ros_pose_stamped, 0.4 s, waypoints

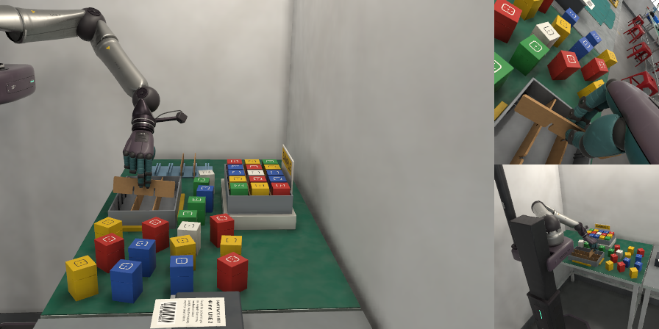R 480 -64 106, -7 -7 -100, 5 -100 6, 0, tips 15 40 124, 24 54 126, 7 54 125, -10 43 56, -22 42 51. Base. Camera 667 -1239 520, 7 95 -29, 100 -6 3
pose: {position: {x: 0.4799, y: -0.0641, z: 0.1056}, orientation: {x: 0.999, y: 0.024, z: -0.036, w: 0.032}}
gripper: {position: 0.0000}
thumb: {thumb_x: 0.0150, thumb_y: 0.0402, thumb_z: 0.1243}
index: {index_x: 0.0240, index_y: 0.0538, index_z: 0.1257}
middle: {middle_x: 0.0068, middle_y: 0.0540, middle_z: 0.1253}
ring: {ring_x: -0.0099, ring_y: 0.0432, ring_z: 0.0557}
little: {little_x: -0.0218, little_y: 0.0420, little_z: 0.0506}
base: {forward: 0.0000, left: 0.0000, turn_left: 0.000}

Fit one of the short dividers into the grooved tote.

pose: {position: {x: 0.4801, y: -0.0768, z: 0.1031}, orientation: {x: 0.999, y: 0.009, z: -0.033, w: 0.033}}
gripper: {position: 0.0002}
thumb: {thumb_x: 0.0160, thumb_y: 0.0498, thumb_z: 0.1210}
index: {index_x: 0.0232, index_y: 0.0500, index_z: 0.1237}
middle: {middle_x: 0.0063, middle_y: 0.0490, middle_z: 0.1231}
ring: {ring_x: -0.0100, ring_y: 0.0434, ring_z: 0.0555}
little: {little_x: -0.0214, little_y: 0.0420, little_z: 0.0505}
base: {forward: -0.0001, left: 0.0001, turn_left: 0.000}
